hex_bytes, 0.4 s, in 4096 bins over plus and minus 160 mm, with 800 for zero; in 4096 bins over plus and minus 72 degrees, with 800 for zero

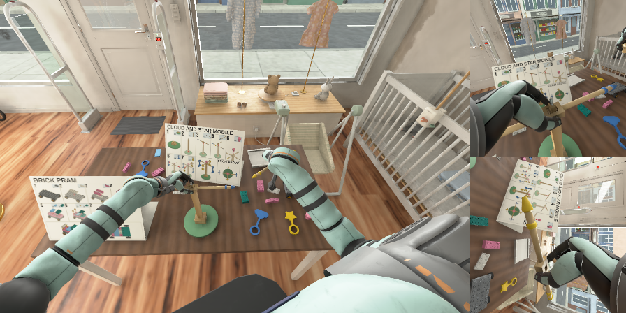R 157 543 490, 48 80 36, -59 -1 80, 11, tips 13 23 105, 13 57 105, 5 38 53. L -160 583 402, 60 80 3, 3 2 -100, 14, tips 13 -21 105, 13 -57 105, 5 -38 53. Base. Head -25 46. Camera 858, 0 72 69, 100 0 0

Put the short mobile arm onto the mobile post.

AF39CA43E6C580C682FFF7EF7FF80180080080080080080082180779B800800800BE98028578048007A1803800800810800800800800800
